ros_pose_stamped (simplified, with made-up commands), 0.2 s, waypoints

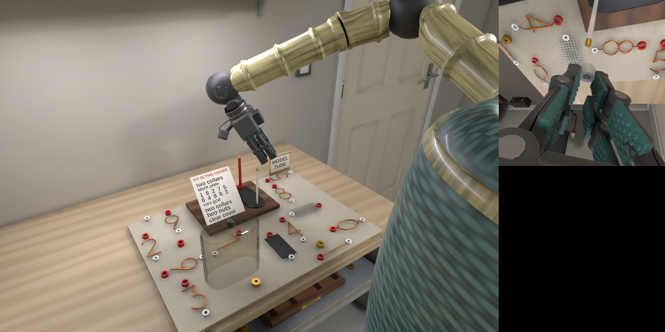R 692 62 208, -16 -48 -86, 95 -31 0, 15. Base. Camera -105 398 648, 82 -29 -49, -34 -94 -2
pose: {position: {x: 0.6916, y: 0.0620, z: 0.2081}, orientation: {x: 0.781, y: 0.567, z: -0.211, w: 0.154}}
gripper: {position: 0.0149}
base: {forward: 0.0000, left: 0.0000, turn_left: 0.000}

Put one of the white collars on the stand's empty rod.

pose: {position: {x: 0.6906, y: 0.0722, z: 0.2042}, orientation: {x: 0.781, y: 0.567, z: -0.211, w: 0.154}}
gripper: {position: 0.0108}
